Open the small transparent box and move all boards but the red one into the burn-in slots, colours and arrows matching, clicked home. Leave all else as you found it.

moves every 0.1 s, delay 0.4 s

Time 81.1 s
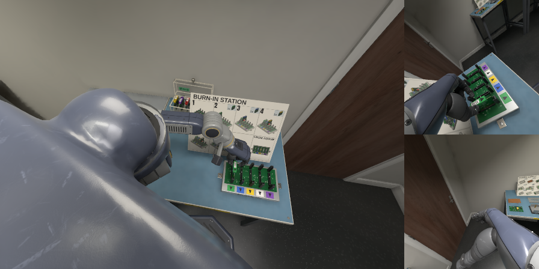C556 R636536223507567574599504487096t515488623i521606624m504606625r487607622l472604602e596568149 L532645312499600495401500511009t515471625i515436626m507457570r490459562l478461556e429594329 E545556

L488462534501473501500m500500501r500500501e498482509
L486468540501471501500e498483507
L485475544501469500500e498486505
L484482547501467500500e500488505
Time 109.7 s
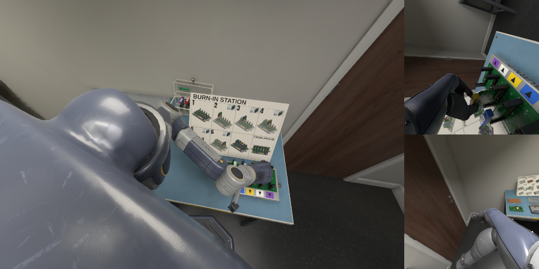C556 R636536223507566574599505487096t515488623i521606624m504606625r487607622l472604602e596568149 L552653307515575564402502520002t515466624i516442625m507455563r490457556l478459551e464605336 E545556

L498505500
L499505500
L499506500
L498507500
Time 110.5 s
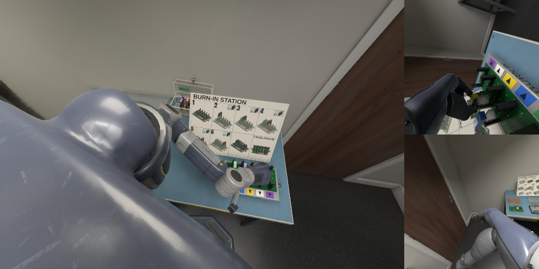C556 R636536223507566574599504487096t515488623i521606624m504606625r487607622l472604602e596568149 L552656307516575565402503520002t513466624i516442625m507455563r490457556l478459551e464606335 E545556

hold
hold
hold
L498497501
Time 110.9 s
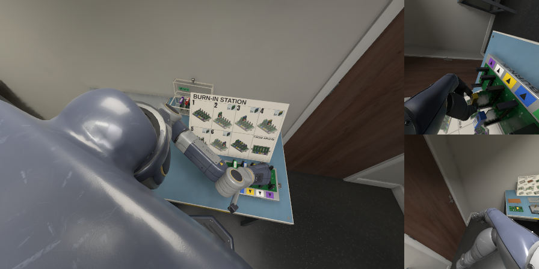C556 R636536224507567574599505487096t515488623i521606624m504606625r487607622l472604602e596568149 L552656307515575564402502520002t514466624i516442625m507455563r490457556l478459551e464606335 E545556

L498495501
L499495500
hold
hold
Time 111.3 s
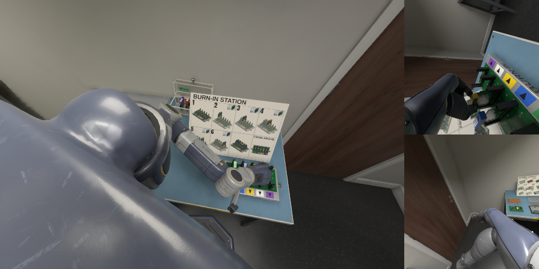C556 R636536223507566574599505487096t515488623i521606624m504606625r487607622l472604602e596568149 L552656307515575564402502520002t515465624i516442625m507455563r490457556l478459551e464605335 E545556

Lt500488496
Lt500491497i502510497
Lt500497499i501503499
L498498500t500501500i500499500
Lt500502500i499498500
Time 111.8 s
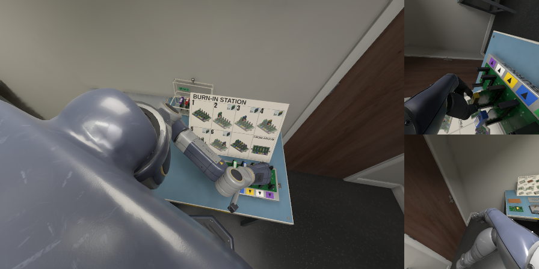C556 R636536223507567574599505487096t515488623i521606624m504606625r487607622l472604602e595568149 L552655307515575564402502520003t517466624i516442625m507455563r490457556l478459551e463605335 E545556

Lt500503500i499497500
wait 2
Lt499501500i500498500m500500502r500502502l500501502
Lm500500504r500502506l501503503
L499501499m500501504r500500505l501502505
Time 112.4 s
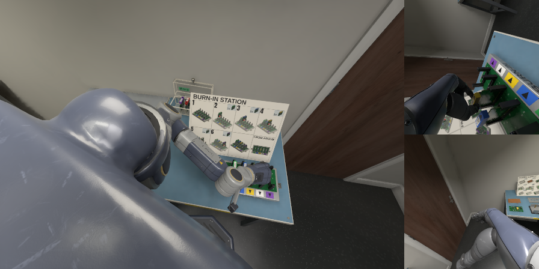C556 R636536223507566574599504487096t515488623i521606624m504606625r487607622l472604602e596568149 L552655307515575564402502520007t517469624i516439626m507455563r490457556l478459551e463605335 E545556

Lt499500500m499501507r500501503
Lt499500500m499500504r500500502
Lm499499504r500500502l500500502
Lm500500502r500500502
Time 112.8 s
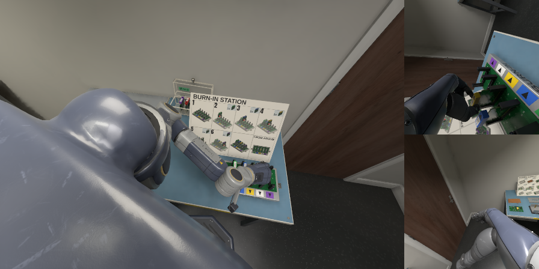C556 R636536223507566574599505487096t515488623i521606624m504606625r487607622l472604602e596568149 L552655307515575564402502520009t516470624i516437626m507455566r490459561l479461554e463605335 E545556

Lm500500502r500500502l500500502
L498495500m500500502r500500502
L498486500m500500502r500500502l501500502
L499474500
L499462500
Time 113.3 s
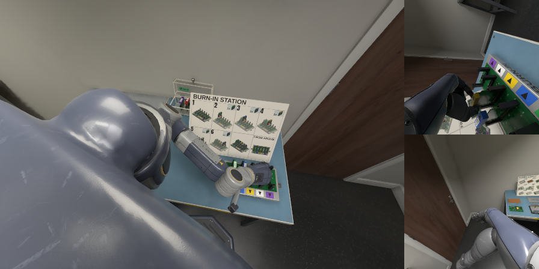C556 R636536223507566574599505487096t515488623i521606624m504606625r487607622l472604602e596568149 L552655307515575564402502520009t516470624i516436626m506456572r490459563l478461557e464605335 E545556

L499453500r500501501
L499448500
L498446500e518489507
L498445499e523487508
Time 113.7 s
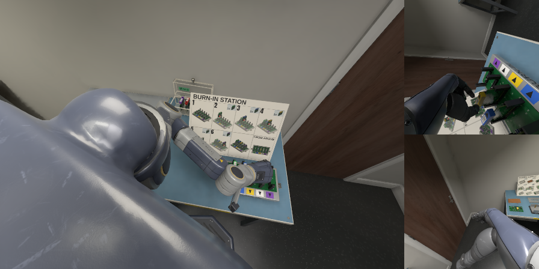C556 R636536223507566574599504487096t515488623i521606624m504606625r487607622l472604602e596568149 L552647307515575564402502520009t516470624i516436626m506456574r490459565l479461559e464603336 E545556

L497446502
L494449508
L488461520500500500500
L479479536
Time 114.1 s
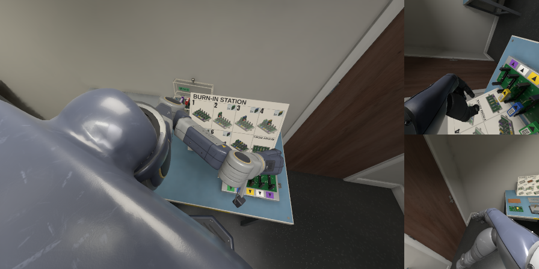C556 R636536223507566574599504487096t515488623i521606624m504606625r487607622l472604602e596568149 L552624307515575564402502520009t516470624i516436626m506456574r490460566l479461560e471599340 E545556

L472493546500500500500
L469499548
L470499547500501500500e427494479
L472499547e436491475
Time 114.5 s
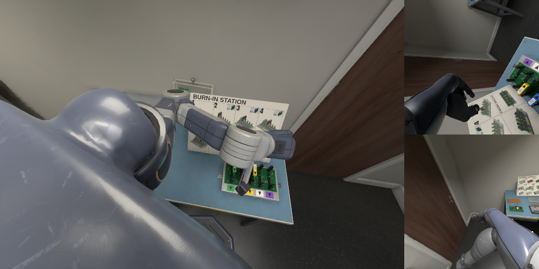C556 R636536223507566574599505487096t515488623i521606624m504606625r487607622l472604602e595568149 L548605313515575564402502521009t516470624i516436626m506456574r490460566l479461560e464594343 E545556

L473500548e446491472
L472500548e456492471
L471500547
L471500547
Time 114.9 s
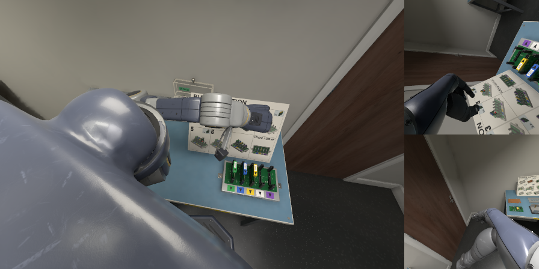C556 R636536223507566574599504487096t515488623i521606624m504606625r487607622l472604602e596568148 L538604331515575564402502522009t516470624i516436626m506456574r490460566l479461560e440593336 E545556

L472500547500501501500
L472499547
L472499547
L472500547e495496497
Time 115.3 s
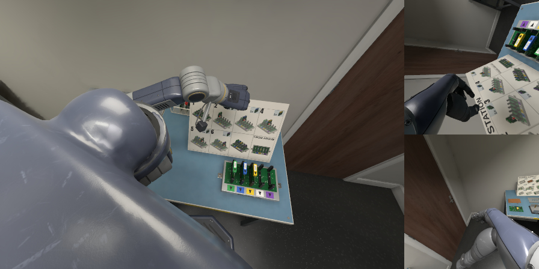C556 R636536223507566574599505487096t515488623i521606624m504606625r487607622l472604602e596568149 L525604353515575564402502522009t516470624i516436626m506456574r490460566l479461560e419589324 E545556

L472500546e499496501
L471499547e503498504
L472500547500501500500e506498508
L472500546e508497511
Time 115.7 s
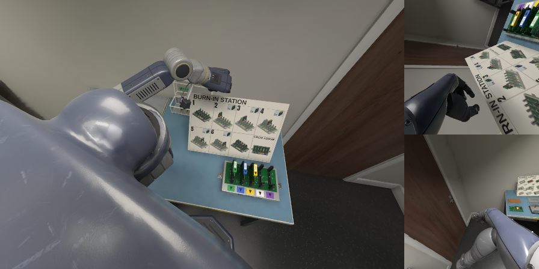C556 R636536223507567574599504487096t515488623i521606624m504606625r487607622l472604602e596568149 L512604376515576563403501522009t516470624i516436626m506456574r490460566l479461560e413586319 E545556

L474506543e510501511
L478520536501500501500e511506509
L485535524e510514503
L493546510e509522496
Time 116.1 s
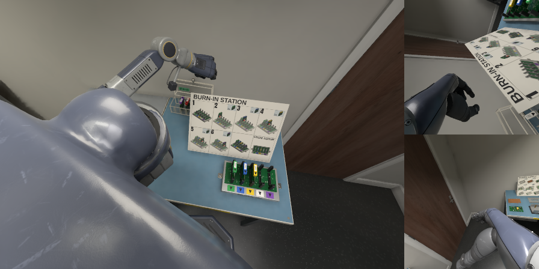C556 R636536223507567574599504487096t515488623i521606624m504606625r487607622l472604602e596568149 L499604397516576563403501523009t516470624i516436626m506456574r490460566l479461560e415585322 E545556

L498553501e509526492
L499554499e510526491
L499553499500501500500e512525492
L500552498e513523493
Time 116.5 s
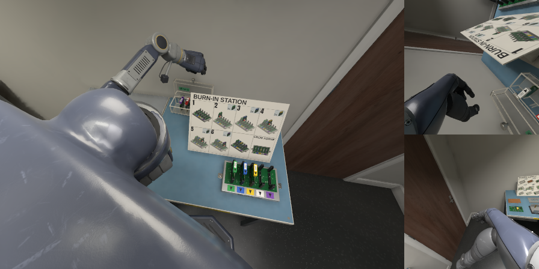C556 R636536223507567574599504487096t515488623i521606624m504606625r487607622l472604602e596568148 L491615411516576563403501523009t515470624i516436626m506456574r490460566l479461560e420590323 E545556

L500545499e512519494
L499535499e510514496
L499525499e508509497
L499516498
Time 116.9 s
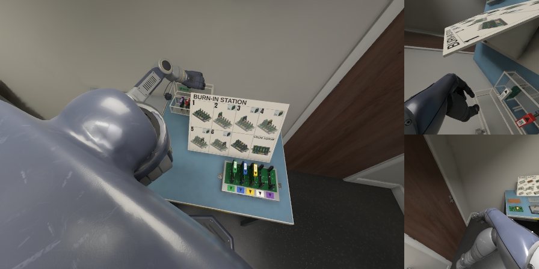C556 R636536223507567574599504487096t515488623i521606624m504606625r487607622l472604602e596568149 L491640411516576563403501524009t515470624i516436626m506456574r490460566l479461560e425601320 E545556

L499509499
hold
hold
hold
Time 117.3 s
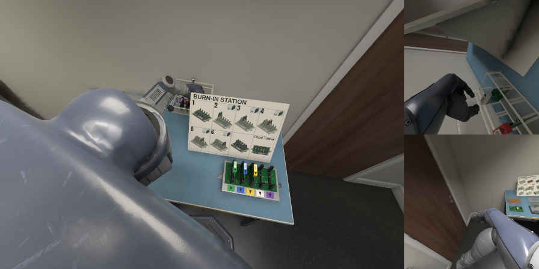C556 R636536223507567574599504487096t515488623i521606624m504606625r487607622l472604602e596568148 L491654411516576563403501524009t516470624i516436626m506456574r490460566l479461560e428606318 E545556

hold
L500499499
L500498499
L500498499
hold
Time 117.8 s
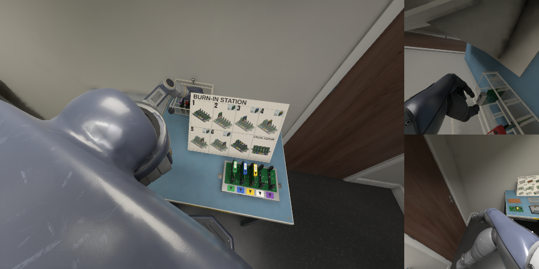C556 R636536223507567574599504487096t515488623i521606624m504606625r487607622l472604602e596568149 L491656411516576563403501524009t515470624i516436626m506456574r490460566l479461560e429607318 E545556

hold
L499504499
L500509498501500500500
L500511498
L499510499
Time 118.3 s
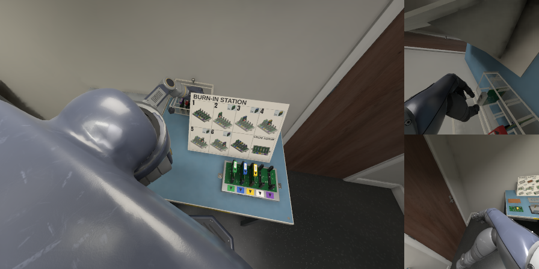C556 R636536223507567574599504487096t515488623i521606624m504606625r487607622l472604602e596568149 L491656411516576563403500524009t515470624i516436626m506456574r490460566l479461560e429607318 E545556

L499507499
L499504499
hold
hold
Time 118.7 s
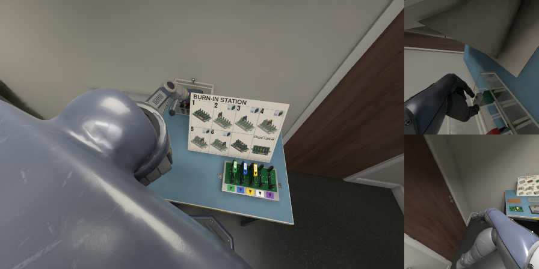C556 R636536223507567574599504487096t515488623i521606624m504606625r487607622l472604602e596568149 L491660411516576564403500524009t515470624i516436626m506456574r490460566l479461560e430609317 E545556

Lt499496500i500505500
Lt499495500i500506500
L500500500i500506500
Lt500495500i500504500
Lt501495498i501505498r500500499
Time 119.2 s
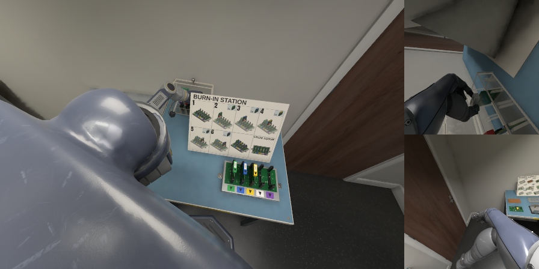C556 R636536223507567574599504487096t515488623i521606624m504606625r487607622l472604602e596568149 L491661411516576564403500524009t515470624i516436626m506456574r490460566l479461560e431609317 E545556

Lt502491497i502510496m500500498r500500497l500500498
Lt502487495i503514494m500500497
Lr500500497l501500497
Li502512496m500500497r500500497l501499497
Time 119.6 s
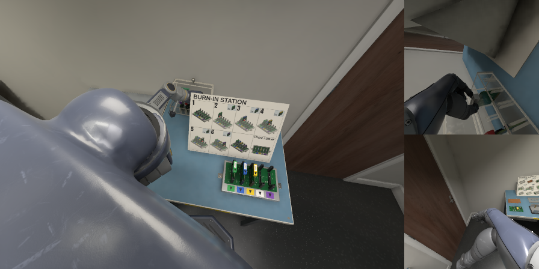C556 R636536223507567574599504487096t515488623i521606624m504606625r487607622l472604602e596568149 L491661411516576564403500524003t514467625i515441626m506456574r490460566l479461560e431609318 E545556

Lm500500497
Lm500500497r500500497l500500498
Li501513495m500500497r500500497l500500498
hold
L499500499m500500497r500499497l500499498
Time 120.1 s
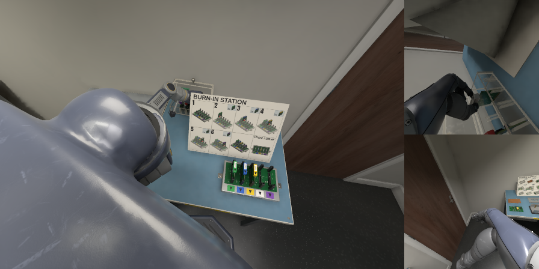C556 R636536223507567574599504487096t515488623i521606624m504606625r487607622l472604602e596568149 L491661411516576564403500524002t515466624i517442625m506456571r490460563l479461556e431609318 E545556

hold
hold
L499491499m500500497r500499499l500499498
L499480499
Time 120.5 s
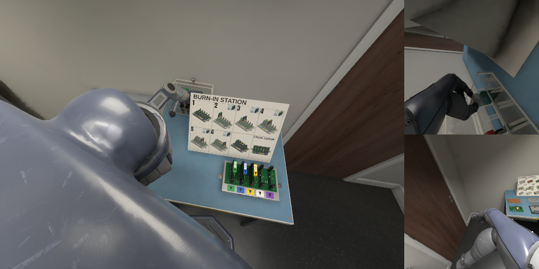C556 R636536223507567574599504487096t515488623i521606624m504606625r487607622l472604602e596568149 L491661411516576564403500524002t515466624i516442625m506456567r490460559l479460554e431609318 E545556

L499466499e487486504
L500457499m500499499r500499499e485481506
L500450499e485479507
L500446498e486477508
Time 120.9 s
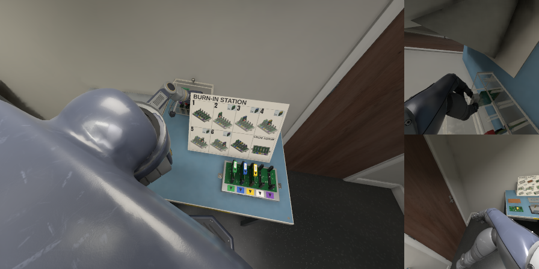C556 R636536223507567574599504487096t515488623i521606624m504606625r487607622l472604602e596568149 L491659411516576564403500524002t515466624i516442625m506456564r490459557l478459552e430608317 E545556

L501445497
L502445495
L505445492500500500500e490475508
L507446489e490472508
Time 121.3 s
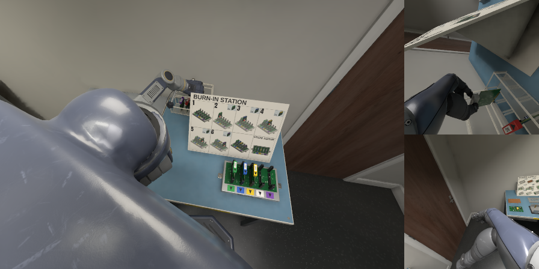C556 R636536223507567574599504487096t515488623i521606624m504606625r487607622l472604602e596568149 L491639411516576564403500524002t515466624i516442625m507455562r490458556l478459551e423599320 E545556

L509448484e491474506
L512451479e493476505
L517457472e493478503
L521464466e494480502
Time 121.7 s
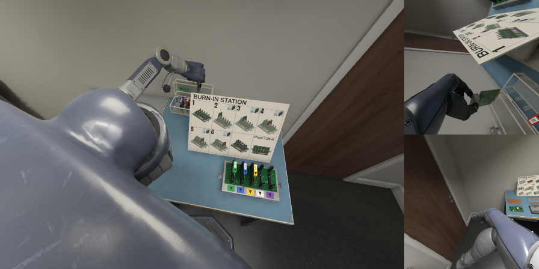C556 R636536223507567574599504487096t515488623i521606624m504606625r487607622l472604602e596568149 L493615408516576564403500524002t515466624i516442625m507455562r490458556l478459551e418588323 E545556

L525473461e495484501
L528481457e498486502
L529489455e500489503
L529494454500499500500e503488506
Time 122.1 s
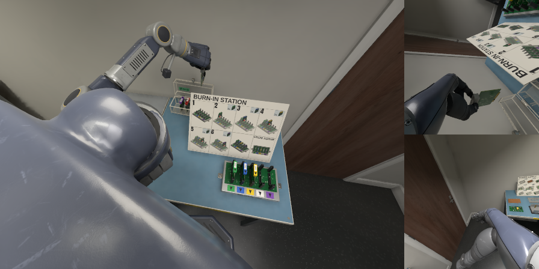C556 R636536223507567574599504487096t515488623i521606624m504606625r487607622l472604602e596568149 L500595398516576564403500524002t515466624i516442625m507455562r490458556l478459551e415578324 E545556

L529497454e506488509
L530499454e511488513
L529502454499499499500e516489516
L529504454e520490519
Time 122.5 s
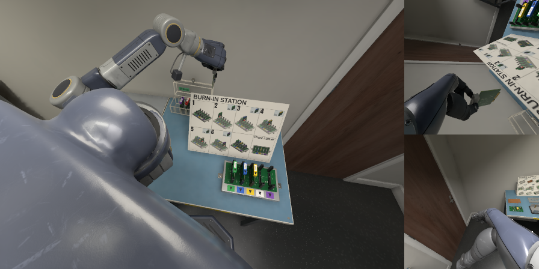C556 R636536223507567574599504487096t515488623i521606624m504606625r487607622l472604602e596568149 L512588379515576564403499524002t515466624i516442625m507455562r490458556l478459551e414572326 E545556

L529506454
L529507454500499500500
L529509454500498500500
L529510454e555495528
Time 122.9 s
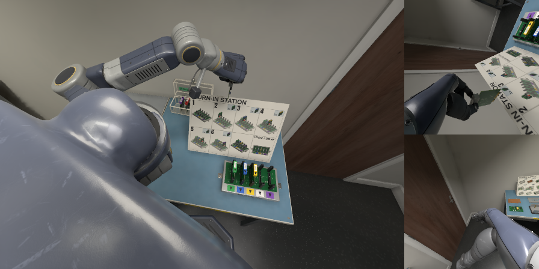C556 R636536223507567574599504487096t515488623i521606624m504606625r487607622l472604602e596568149 L526588360514576564403500522002t515466624i516442625m507455562r490458556l478459551e420567333 E545556

L528513455e562497523
L527516456500499500500e568500518
L526522458500498500500e570506512
L524528460e569512502
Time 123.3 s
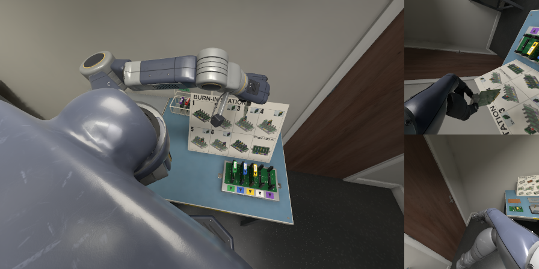C556 R636536223507567574599504487096t515488623i521606624m504606625r487607622l472604602e596568149 L539593339513576564402500521002t515466624i516442625m507455562r490458556l478459551e440565345 E545556

L522534464500499499500e559519496
L519539469499499499500e549523490
L514544475499499500500e536525489
L511547481e525528487
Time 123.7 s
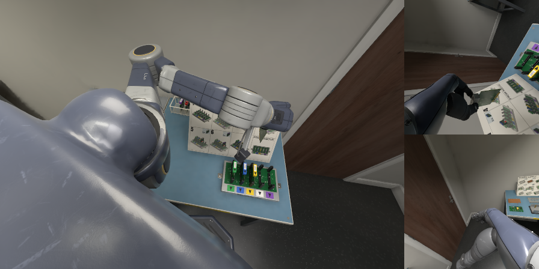C556 R636536223507567574599504487096t515488623i521606624m504606625r487607622l472604602e596568149 L550599323512576564402499519002t515466624i516442625m507455562r490458556l478459551e463566350 E545556

L507549487e515527487
L503547491500500500500e508524490
L501538495e503519492
L500530498e500512495
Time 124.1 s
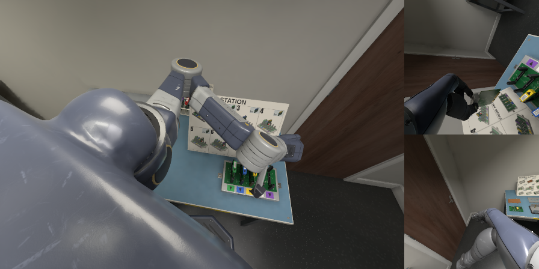C556 R636536223507567574599505487096t515488623i521606624m504606625r487607622l472604602e595568149 L560619309511576564401500517002t515466624i516442625m507455562r490458556l478459551e487578346 E545556

L499523499
L498516500
L498508500
L498502500
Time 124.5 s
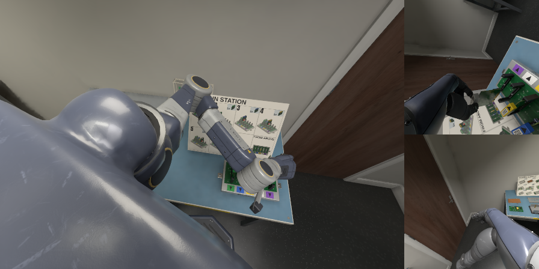C556 R636536223507567574599505487096t515488623i521606624m504606625r487607622l472604602e596568149 L562638305511576564401499517002t515466624i516442625m507455562r490458556l478459551e490587342 E545556

hold
hold
hold
hold
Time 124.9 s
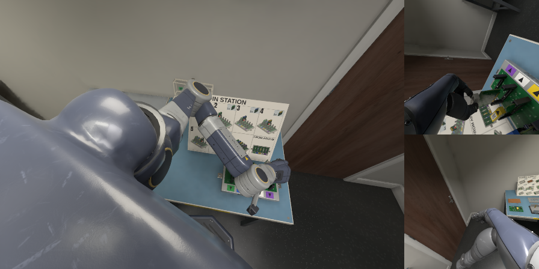C556 R636536223507567574599504487096t515488623i521606624m504606625r487607622l472604602e596568149 L562644305511576564401500517002t515466624i516442625m507455562r490458556l478459551e489589342 E545556

hold
hold
L498499501
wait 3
L499500500501500499500
L499501500501500497500
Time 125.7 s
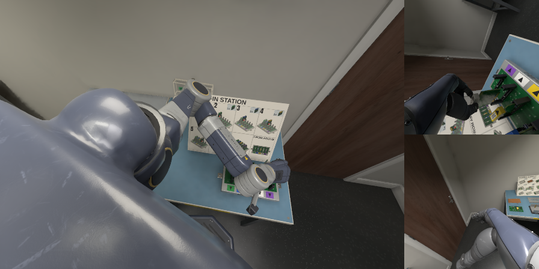C556 R636536223507566574599505487096t515488623i521606624m504606625r487607622l472604602e596568149 L562644305511576564401500517002t515466624i516442625m507455562r490458556l478459551e489588342 E545556

L499502500501500497500
L498503500
L498505500
L498505500
L499505500
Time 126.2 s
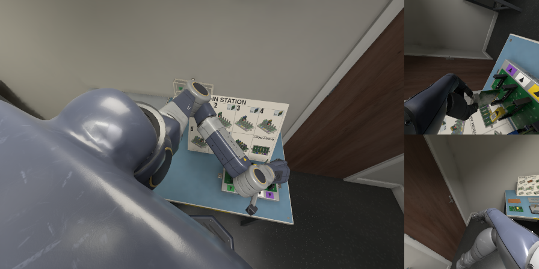C556 R636536223507566574599505487096t515488623i521606624m504606625r487607622l472604602e595568149 L562645305513575565401502517002t515466624i516442625m507455562r490458556l478459551e488589342 E545556

L499505500
L499505500
L498505500
L498505500
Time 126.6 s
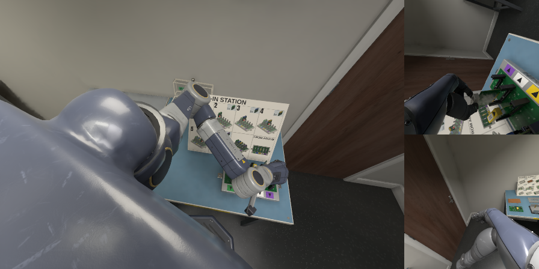C556 R636536223507566574599505487096t515488623i521606624m504606625r487607622l472604602e596568149 L562647305513575565401502517002t515466624i516442625m507455562r490458556l478459551e488590341 E545556

L498505500
L499505500
L499505500
L499505500
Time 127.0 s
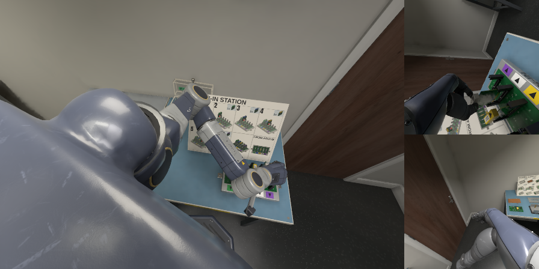C556 R636536223507566574599505487096t515488623i521606624m504606625r487607622l472604602e596568149 L562649305513575565401502517002t515466624i516442625m507455562r490458556l478459551e488592341 E545556

L498505500
L498505500
L498505500
L499505500
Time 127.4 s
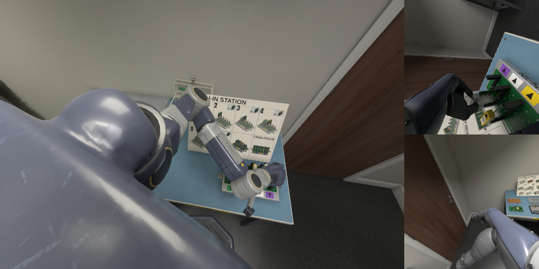C556 R636536223507566574599505487096t515488623i521606624m504606625r487607622l472604602e596568149 L562652305513575565401502517002t515466624i516442625m507455562r490458556l478459551e488593340 E545556

L499505500
L499505500
L498505500e502499500
L498506500
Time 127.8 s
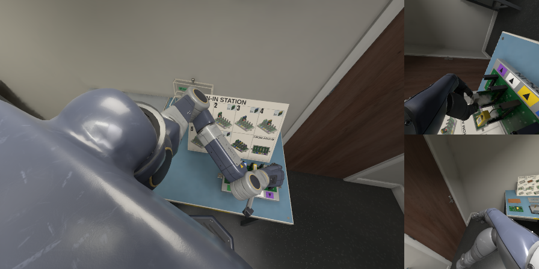C556 R636536223507566574599505487096t515488623i521606624m504606625r487607622l472604602e596568149 L562654305513575565401502517002t515466624i516442625m507455562r490458556l478459551e487594340 E545556

L498507500
L499500500500500500500
L499499501
hold
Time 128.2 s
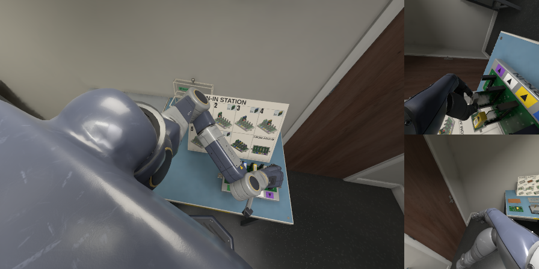C556 R636536223507566574599504487096t515488623i521606624m504606625r487607622l472604602e596568149 L562656306513574566402503517002t514466624i516442625m507455562r490458556l478459551e488594340 E545556

hold
hold
hold
L498500501
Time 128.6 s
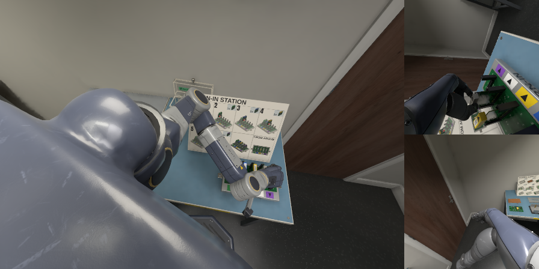C556 R636536223507567574599505487096t515488623i521606624m504606625r487607622l472604602e596568149 L562656305513574565402503517002t514466624i516442625m507455562r490458556l478459551e488594339 E545556

L498498501
L498495500
hold
hold
L498496500500500500500
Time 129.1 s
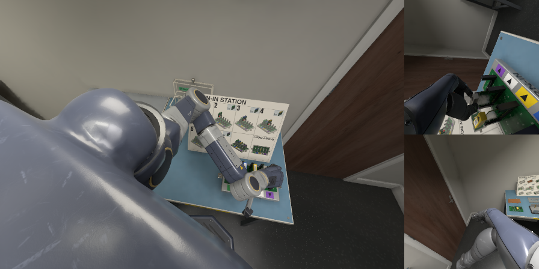C556 R636536223507566574599505487096t515488623i521606624m504606625r487607622l472604602e596568149 L562656305513574565402503517002t514466624i516442625m507455562r490458556l478459551e488594340 E545556

hold
hold
L498497500t500491497i501510497r500499500
L498498500t500497499i500503499
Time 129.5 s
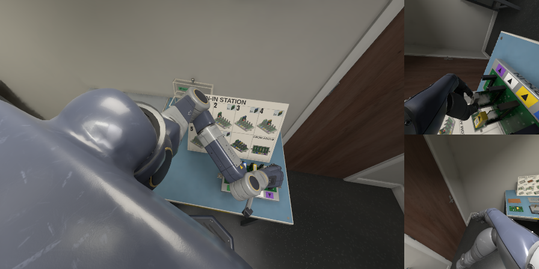C556 R636536223507567574599505487096t515488623i521606624m504606625r487607622l472604602e595568149 L562655305513575565402502517002t516466624i516442625m507455562r490458556l478459551e487594339 E545556

Lt500501500i500499500r500501500
Lt500502500i500498500r500501500
Lt500503500i500498500
hold
Lt500501500
hold
